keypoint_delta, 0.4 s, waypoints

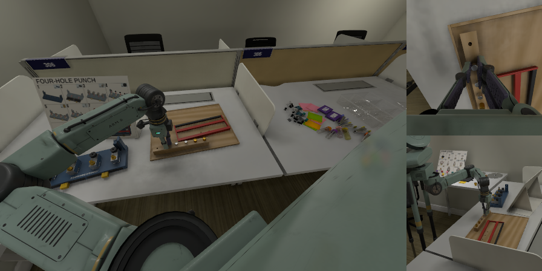R -170 487 386, 0 100 1, -5 -1 100, 12. Base. Head -32 48. Camera 543, 0 74 67, 100 0 0

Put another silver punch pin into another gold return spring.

R500493500499501512501501488 B500500500
